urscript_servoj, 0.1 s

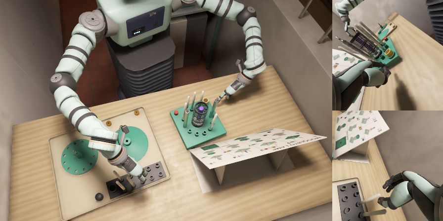R joints 86 63 -58 61 110 -73 15, 696 -327 189, 0 0 -100, 94 35 0, 22, tips 13 22 104, 20 57 105, 6 57 105. L joints 61 61 -48 88 124 -76 -28, 546 206 49, 0 0 -100, -18 98 0, 0, tips 28 -65 79, 24 -93 102, 5 -34 54. Torso joints 190. Base. Camera 905 -325 1000, -41 22 -89, 49 87 -1
servoj([1.5037, 1.0987, -1.0165, 1.0595, 1.9210, -1.2701, 0.2689]) # right
rq_move(184) # right
set_thumb([0.013, 0.022, 0.104]) # right
set_index([0.020, 0.057, 0.105]) # right
set_middle([0.006, 0.057, 0.105]) # right
servoj([1.0700, 1.0645, -0.8342, 1.5389, 2.1720, -1.3292, -0.4917]) # left
rq_move(255) # left
set_thumb([0.028, -0.065, 0.079]) # left
set_index([0.024, -0.093, 0.102]) # left
set_middle([0.005, -0.034, 0.054]) # left
set_torso([0.190])
set_base([0.000, 0.000, 0.0000])

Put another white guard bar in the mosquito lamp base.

servoj([1.5053, 1.0976, -1.0180, 1.0642, 1.9182, -1.2701, 0.2756]) # right
set_index([0.024, -0.092, 0.102]) # left
set_middle([0.004, -0.034, 0.054]) # left
set_base([0.000, 0.000, 0.0001])
